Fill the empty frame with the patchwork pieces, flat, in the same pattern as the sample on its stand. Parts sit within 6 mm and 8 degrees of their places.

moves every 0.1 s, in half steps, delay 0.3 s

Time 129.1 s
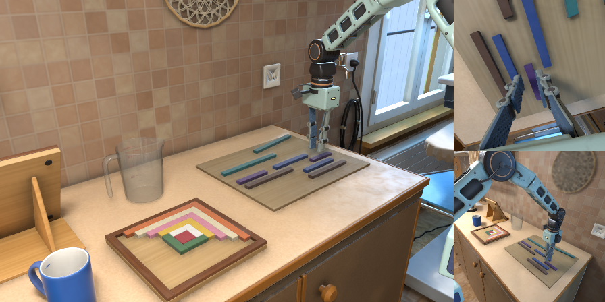C523 R570614527501600500443501582026e602495460

hold
hold
hold
R497512497500500503500
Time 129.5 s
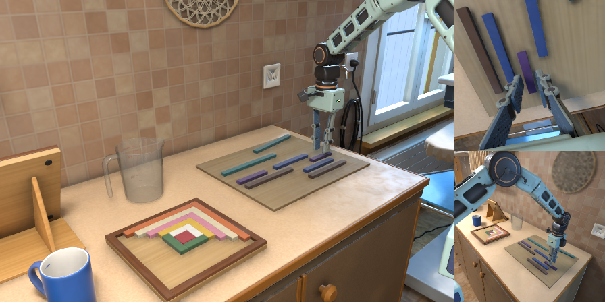C523 R574617531501600500438501578026e604498464

R496522493498502504500
R497524494497502503500
R499518499
R500512500
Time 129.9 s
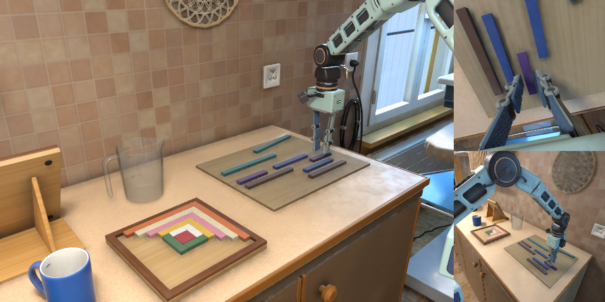C523 R574618531500600500438500578026e604498464

hold
R500502500
R500502500
hold
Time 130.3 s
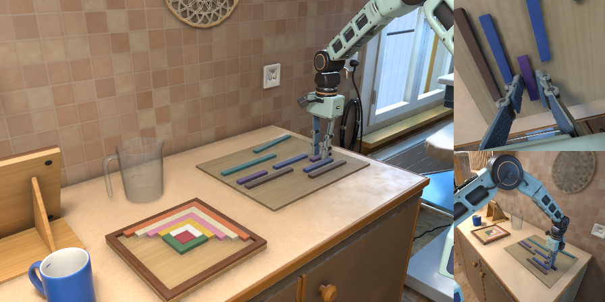C523 R573621530499600499438500579026e604500466

hold
R500500500500500500488
hold
hold
hold
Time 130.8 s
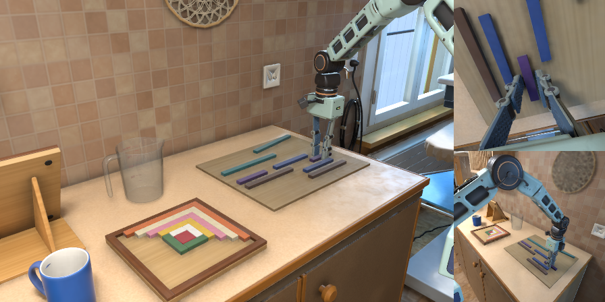C523 R573622530499600499439500579026e604500466

R500496500
R500480500
R496464496500500500495
R483452478
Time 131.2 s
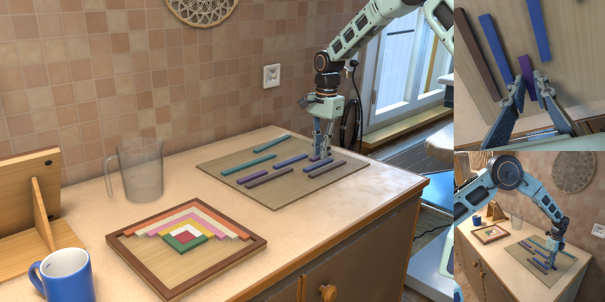C523 R573622530499600499439500579018e604500466

R468450456
R452460438
R443472425499498499500
R438486419
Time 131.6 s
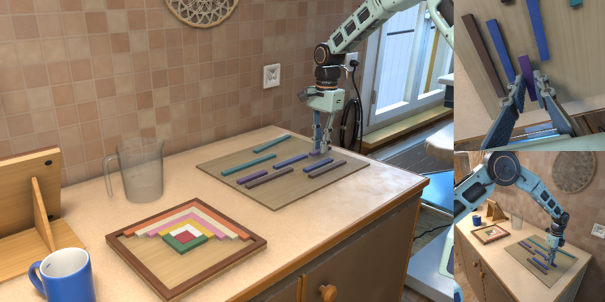C523 R572615528499600499439500579017e605496462

R434494414
R437498417500498500500
R437500417
R437500417
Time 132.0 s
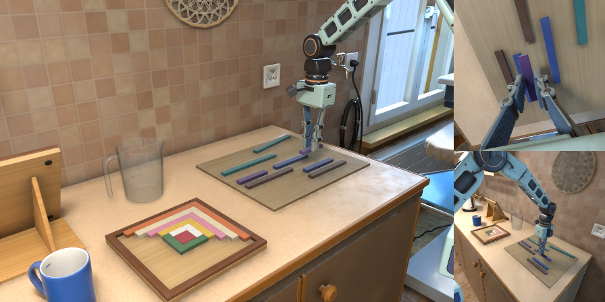C523 R560608513500600500438500578017e601489452

R437500417
R437500417
R437500414
R435500413497498500500
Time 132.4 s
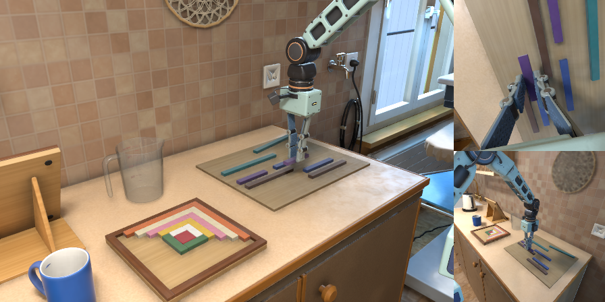C523 R546608494500600500437500578017e595485444

R437500414
R437500417500498500500
R437500417
R437500417
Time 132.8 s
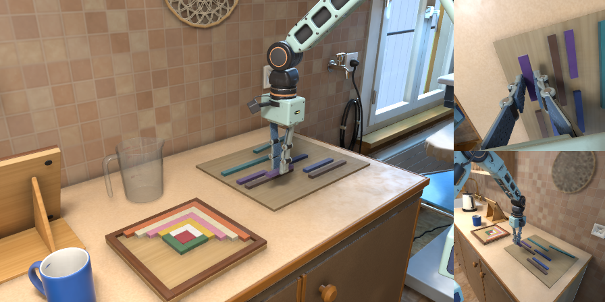C523 R532608476500600500437500577017e589484437

R437500417
R437500417499498501500
R435500413
R437500414
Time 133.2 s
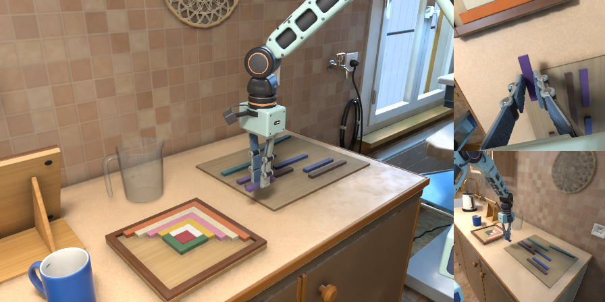C523 R517608456501600500436500577017e580485428

R437504414e457518461
R437510417500498500500e454524461
R439516420
R444522429
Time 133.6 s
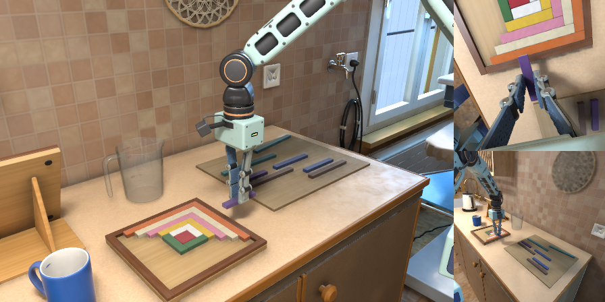C523 R505608439501600500436500576017e574487424

R452524438
R466522453
R478516469
R488510484
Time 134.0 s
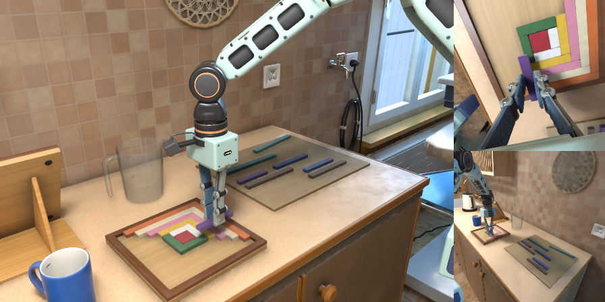C523 R492611422501600500435501576017e564493416

hold
hold
hold
R500500500
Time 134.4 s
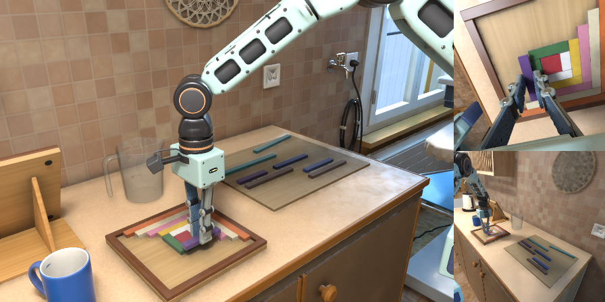C523 R486615415501600500435500576017e559497413

R500502500
R499508496
R496516493
R496516496
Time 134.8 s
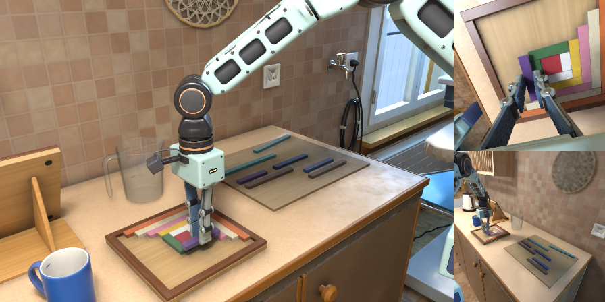C523 R486615415501600500435500576017e559497413

R499514501
R500506506
R501502507
R500500506
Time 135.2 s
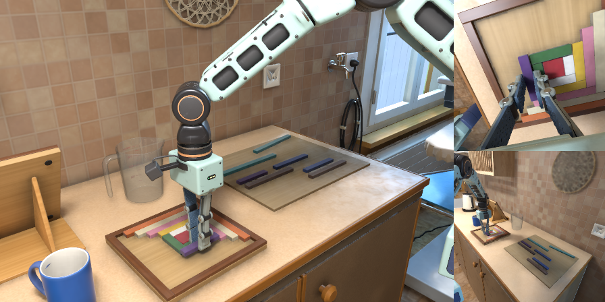C523 R485618414501600500435501576017e558499413

hold
hold
R501500501500500500510
R501500501500500500508
hold
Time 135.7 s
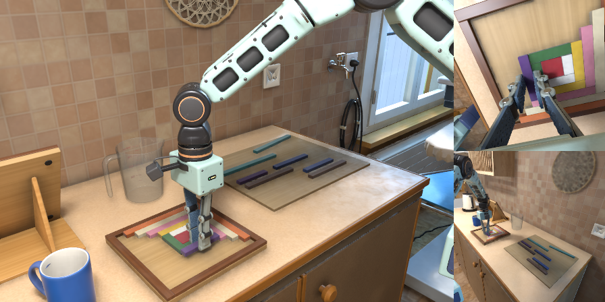C523 R485619415501600500435501576017e558499413

hold
R499492501
R501476504
R509464522
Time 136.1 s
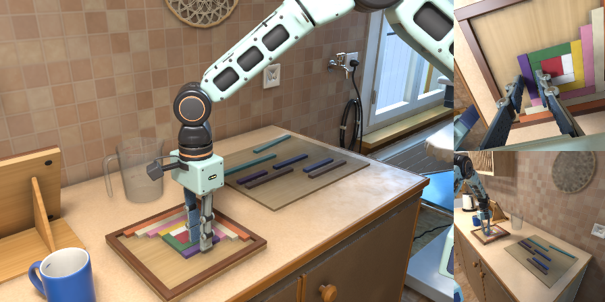C523 R486619415501600500435501576026e558499413

R520462546
R529470571
R532480587500502500500
R534490593
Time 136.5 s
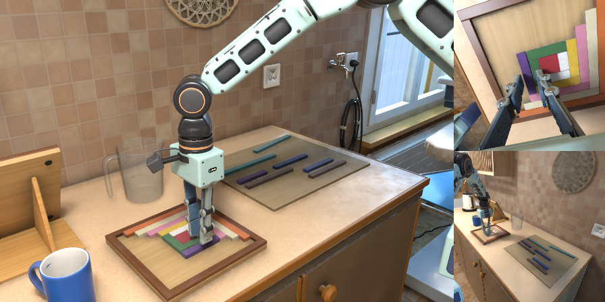C523 R486614417501600500435500576026e560497414

R537496596
R537498596
R536500594500502500500
R536500594
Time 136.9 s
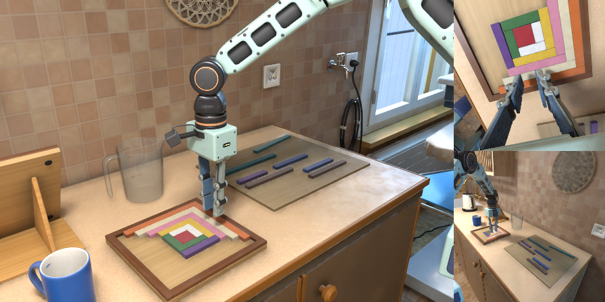C523 R493610434500600500435500576026e566493422

R537500596
R538500597
R538502597
R537506596500502500500
